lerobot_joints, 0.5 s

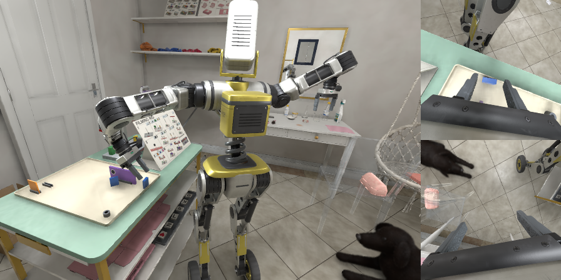R joints 30 129 -54 84 -55 79 143, 192 -649 338, 0 0 -100, 0 100 0, 110. L joints 95 130 -130 111 -80 81 -136, 53 419 79, -23 -54 -81, -92 38 0, 56. Torso joints 443. Base. Camera -748 322 560, 90 -24 -37, -25 -97 4
{"right_j1.pos": 29.7, "right_j2.pos": 128.6, "right_j3.pos": -54.2, "right_j4.pos": 83.6, "right_j5.pos": -54.6, "right_j6.pos": 78.5, "right_j7.pos": 143.1, "right_grip.pos": 100, "left_j1.pos": 94.7, "left_j2.pos": 130.2, "left_j3.pos": -130.4, "left_j4.pos": 111.0, "left_j5.pos": -79.6, "left_j6.pos": 81.1, "left_j7.pos": -135.8, "left_grip.pos": 51, "t1.pos": 443.3, "forward.pos": 0.0, "left.pos": 0.0, "turn_left.pos": 0.0}

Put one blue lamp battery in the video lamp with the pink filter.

{"right_j1.pos": 29.7, "right_j2.pos": 128.6, "right_j3.pos": -54.2, "right_j4.pos": 83.6, "right_j5.pos": -54.6, "right_j6.pos": 78.5, "right_j7.pos": 143.0, "right_grip.pos": 100, "left_j1.pos": 97.2, "left_j2.pos": 127.9, "left_j3.pos": -136.6, "left_j4.pos": 107.6, "left_j5.pos": -79.9, "left_j6.pos": 77.2, "left_j7.pos": -137.0, "left_grip.pos": 51, "t1.pos": 443.4, "forward.pos": 0.0, "left.pos": 0.0, "turn_left.pos": 0.0}
